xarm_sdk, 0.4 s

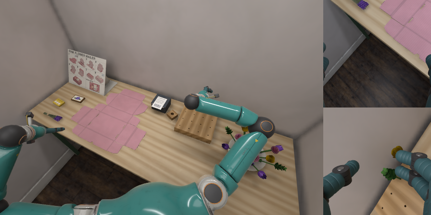R 538 -412 284, 48 -74 -48, -80 -14 -58, 47, tips 0 -33 145, 12 32 146, -12 32 146. L 457 465 301, 60 23 -77, 8 -97 -23, 126, tips 0 75 145, 12 -74 147, -12 -74 147. Base. Camera 0 -37 898, 64 -9 -76, -16 -99 -2
right.set_servo_cartesian([537.7, -412.1, 283.9, -129.4, -40.9, -118.9])
right.set_gripper_position(318)
right.move_thumb(0.0, -32.5, 145.2)
right.move_index(11.5, 31.9, 146.4)
right.move_middle(-11.5, 31.7, 146.3)
left.set_servo_cartesian([456.7, 464.9, 301.1, -163.1, -36.8, -5.9])
left.set_gripper_position(850)
left.move_thumb(0.0, 75.1, 145.5)
left.move_index(11.5, -74.1, 146.5)
left.move_middle(-11.5, -74.1, 146.5)
base.move(0.0, 0.0, 0.0)

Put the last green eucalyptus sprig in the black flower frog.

right.set_servo_cartesian([566.6, -406.8, 233.3, -168.3, -60.3, -65.2])
right.set_gripper_position(320)
right.move_thumb(0.0, -31.9, 145.2)
right.move_index(11.5, 31.6, 146.3)
right.move_middle(-11.5, 31.8, 146.3)
left.set_servo_cartesian([456.9, 464.7, 301.4, -163.1, -36.8, -5.9])
